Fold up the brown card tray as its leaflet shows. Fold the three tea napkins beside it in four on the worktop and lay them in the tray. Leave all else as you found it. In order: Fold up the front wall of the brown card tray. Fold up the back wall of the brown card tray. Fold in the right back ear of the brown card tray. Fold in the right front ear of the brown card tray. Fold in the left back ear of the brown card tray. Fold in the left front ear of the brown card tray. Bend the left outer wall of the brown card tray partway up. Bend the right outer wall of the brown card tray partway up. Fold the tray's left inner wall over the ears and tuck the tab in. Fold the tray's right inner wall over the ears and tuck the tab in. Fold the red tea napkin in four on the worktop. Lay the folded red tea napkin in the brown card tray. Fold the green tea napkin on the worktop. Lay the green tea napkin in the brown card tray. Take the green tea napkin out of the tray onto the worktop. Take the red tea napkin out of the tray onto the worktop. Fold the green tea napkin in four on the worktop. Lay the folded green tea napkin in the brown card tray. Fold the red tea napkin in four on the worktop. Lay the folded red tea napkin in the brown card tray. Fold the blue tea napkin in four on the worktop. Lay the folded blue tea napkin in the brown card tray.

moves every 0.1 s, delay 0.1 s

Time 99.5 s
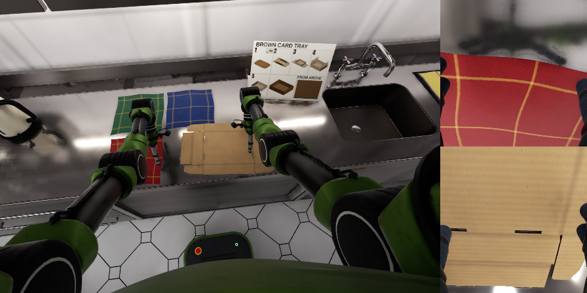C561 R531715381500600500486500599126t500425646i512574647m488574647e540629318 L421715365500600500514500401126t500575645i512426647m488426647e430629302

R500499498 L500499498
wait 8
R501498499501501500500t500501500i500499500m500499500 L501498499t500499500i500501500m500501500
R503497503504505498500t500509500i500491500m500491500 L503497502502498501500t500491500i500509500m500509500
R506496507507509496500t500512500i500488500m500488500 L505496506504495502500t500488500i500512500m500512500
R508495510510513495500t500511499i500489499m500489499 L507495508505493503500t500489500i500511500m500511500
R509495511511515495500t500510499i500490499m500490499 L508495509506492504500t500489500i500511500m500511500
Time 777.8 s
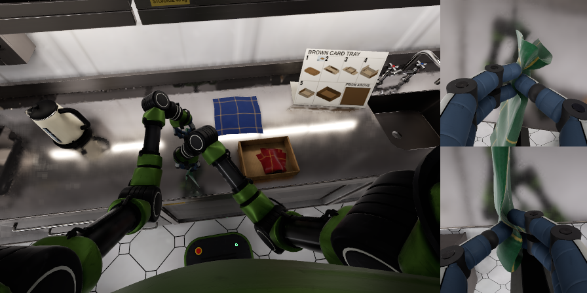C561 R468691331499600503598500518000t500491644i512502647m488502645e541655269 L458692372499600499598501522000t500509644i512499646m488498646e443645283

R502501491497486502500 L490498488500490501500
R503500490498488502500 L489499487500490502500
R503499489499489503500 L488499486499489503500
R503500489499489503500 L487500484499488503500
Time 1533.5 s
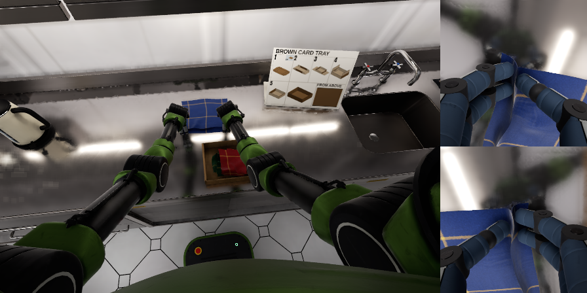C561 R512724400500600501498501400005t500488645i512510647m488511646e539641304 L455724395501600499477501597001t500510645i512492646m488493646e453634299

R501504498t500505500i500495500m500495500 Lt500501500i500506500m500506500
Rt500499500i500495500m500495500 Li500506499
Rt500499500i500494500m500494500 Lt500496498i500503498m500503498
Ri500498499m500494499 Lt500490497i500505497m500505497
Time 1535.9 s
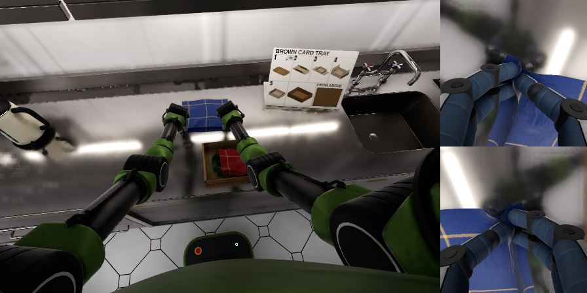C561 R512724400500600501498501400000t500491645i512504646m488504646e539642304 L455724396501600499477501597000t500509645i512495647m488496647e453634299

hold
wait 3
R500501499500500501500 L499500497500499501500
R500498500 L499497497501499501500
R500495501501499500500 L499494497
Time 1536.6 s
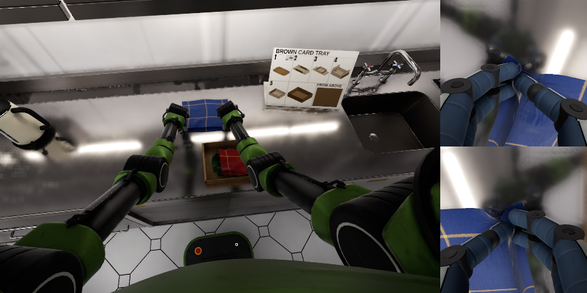C561 R512724400500600501498501400000t500491645i512504646m488504646e539642304 L456724395501600499477501597000t500508645i512496646m488496647e453634299

R500491502502499500500 L499491498502499501500
R500487502 L500487498503499501500
R500485501502499500500 L500485497503498501500
R501483500502499500500 L500483497503498501500
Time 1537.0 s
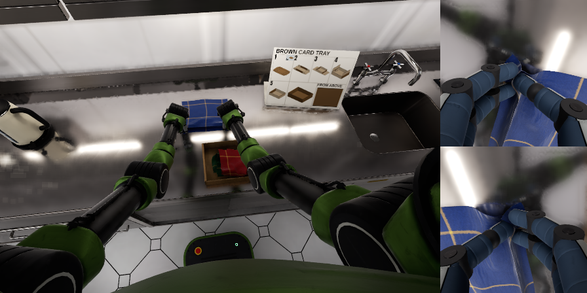C561 R512722400500600502499502400000t500491645i512504646m488504646e539642302 L455722394499600501476499597000t500508645i512496646m488496647e453637294

R501482500503498500500 L500482498503498501500
R501479500 L500480498503498501500
R501477499503499500500 L500476498503498501500
R500473498503499500500 L500472496503499501500
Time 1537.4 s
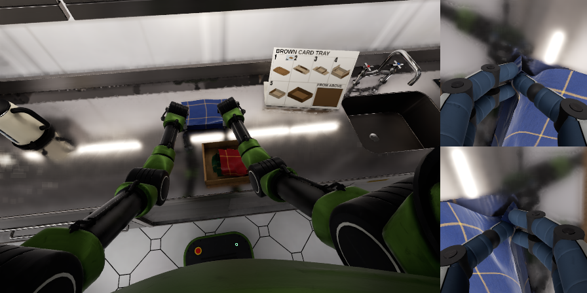C561 R512716401500600505500505400000t500491645i512504646m488504646e540644300 L455716394499600505474495596000t500508645i512496646m488496647e453640291

R500469497503499500500 L500468495503499501500
R500464496504498500500 L500465493503499501500
R501462495504498500500 L501462492503498501500
R501460495504498500500 L501461491504498501500
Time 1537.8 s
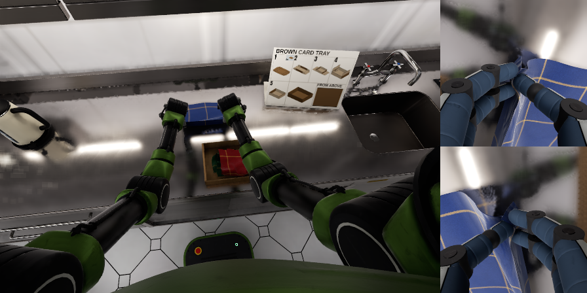C561 R512707400500600508502508400000t500491645i512504646m488504646e541646297 L455706393497600508472491596000t500508645i512496646m488496647e453644286

R501460495504499500500 L501460491504498502500
R501461495503499500500 L501461491
R501462495503499500500 L501462492503499501500
R501464495 L501463493
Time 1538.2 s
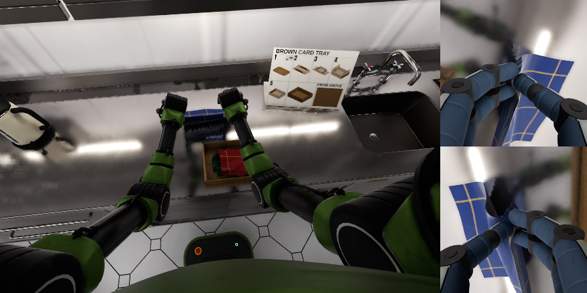C561 R512694399499599513503513401000t500491645i512504646m488504646e542648293 L456694391496599512471487595000t500508645i512496646m488496647e453646282

R501466494 L501466493
R501467494501500500500 L500467494501500501500
R501469494501500500500 L500469494501500501500
R501471495 L500471494
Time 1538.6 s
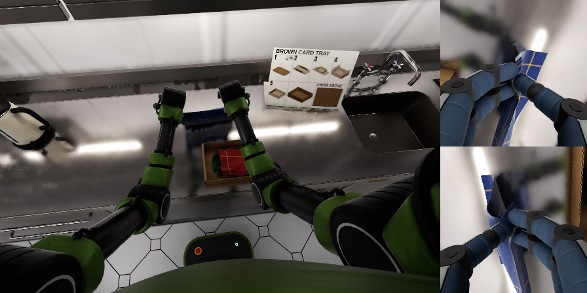C561 R512684398499599514504514401000t500491645i512504646m488504646e542649292 L456684389495599514470486594000t500508645i512496646m488496647e454647280

R501474495501500500500 L501473494501500500500
R501475495 L501476495501500500500
R501477495501500500500 L500478496
R501479495501500500500 L500479496501500500500
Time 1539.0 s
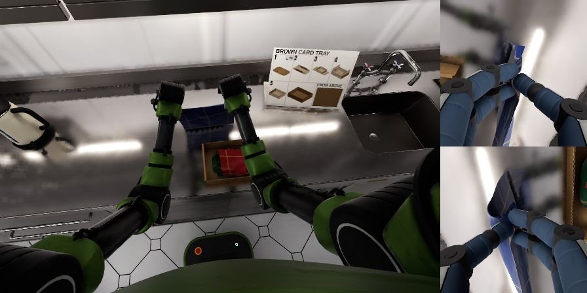C561 R512676397499599515504515401000t500491645i512504646m488504646e542649293 L456676388495599515471484594000t500508645i512496646m488496647e454647280

R500481495 L500480496
R500482495501500500500 L500481496501500501500
R500483496 L500483496
R501488497 L500488497
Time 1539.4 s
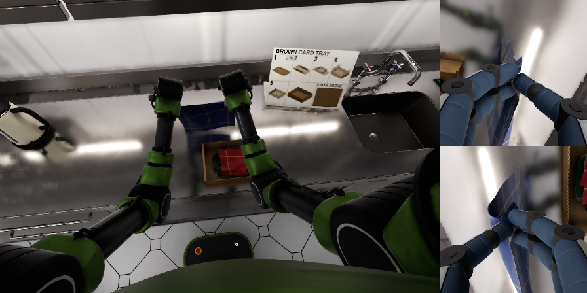C561 R512670396499599516504516401000t500491645i512504646m488504646e542648293 L456670387495599516471483594000t500508645i512496646m488496647e454647281

hold
R501497498
hold
hold
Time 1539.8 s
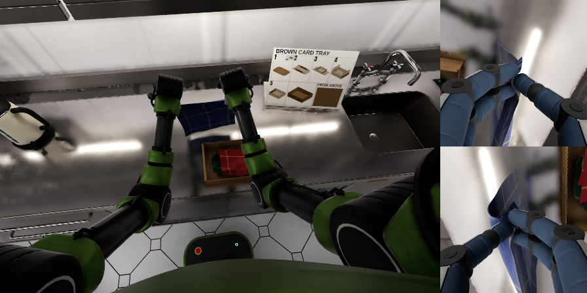C561 R513668395499599517504517401000t500491645i512504646m488504646e542648293 L456667387494599516471483594000t500508645i512496646m488496647e454647281

hold
L500499498
R500495499e500495501 L500495498e500495501
R500487499e500487501 L500487498e500487501
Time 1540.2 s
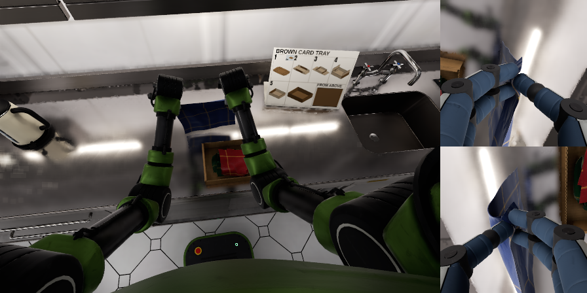C561 R513668395499599517504517401000t500491645i512504646m488504646e542648293 L456667387494599516471483594000t500508645i512496646m488496647e454647281

R500480499e500480501 L500480499e500480501
R500477499e500477501 L500478499e500477501
R500483498e500482501 L500483499e500482501
hold
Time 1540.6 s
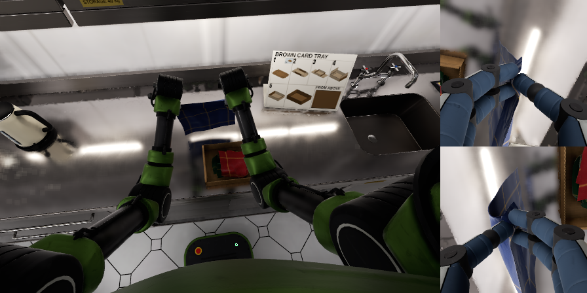C561 R510667394499599517502517401000t500491645i512504646m488504646e537648291 L454667387494599516472483595000t500508645i512496646m488496647e450647281

hold
hold
hold
hold
